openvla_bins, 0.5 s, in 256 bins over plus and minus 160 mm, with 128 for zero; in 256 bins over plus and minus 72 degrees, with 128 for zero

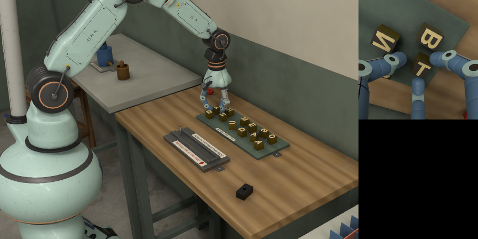R 138 -44 1563, 7 88 47, -45 -40 80, 35, tips 0 -26 147, 22 13 147, -22 13 147. Base. Camera 756, -8 -87 -48

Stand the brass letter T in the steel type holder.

128 129 128 128 128 128 42 128 134 128 124 125 128 132 125 128 128 128 128
